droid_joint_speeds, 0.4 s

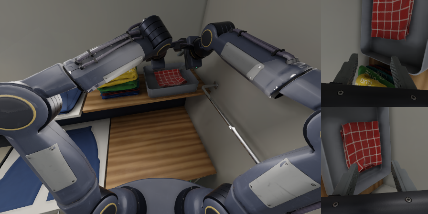R joints -24 14 0 77 -18 48 -82, 577 -95 1355, 69 29 -66, 65 13 75, 54. L joints -19 26 37 73 -67 73 -27, 554 14 1364, 75 0 -66, -65 -13 -75, 53. Torso joints 593. Base. Head 0 47. Camera 52 0 1606, 68 0 -73, 0 -100 0

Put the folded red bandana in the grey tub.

[-0.31, -0.19, 0.02, 0.21, -0.36, 0.18, 0.48, 0.43, 0.21, -0.46, 0.08, 0.41, 0.32, -0.09, -0.05, 0.44, 0.000, 0.000, 0.000, 0.000, 0.00, 0.00]
